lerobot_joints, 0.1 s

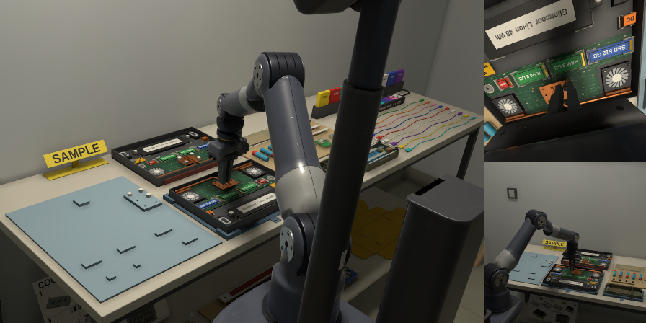R joints 28 55 63 0 62 -28, 561 -264 58, 1 0 -100, -1 100 0, 10. Torso joints 492. Base. Camera -409 768 809, 59 -67 -44, -71 -70 10
{"j1.pos": 27.8, "j2.pos": 54.5, "j3.pos": 62.8, "j4.pos": 0.0, "j5.pos": 62.2, "j6.pos": -28.2, "grip.pos": 9, "t1.pos": 491.8, "forward.pos": 0.0, "left.pos": 0.0, "turn_left.pos": 0.0}

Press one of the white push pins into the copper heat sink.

{"j1.pos": 27.8, "j2.pos": 54.8, "j3.pos": 63.0, "j4.pos": 0.0, "j5.pos": 61.8, "j6.pos": -28.2, "grip.pos": 5, "t1.pos": 491.8, "forward.pos": 0.0, "left.pos": 0.0, "turn_left.pos": 0.0}
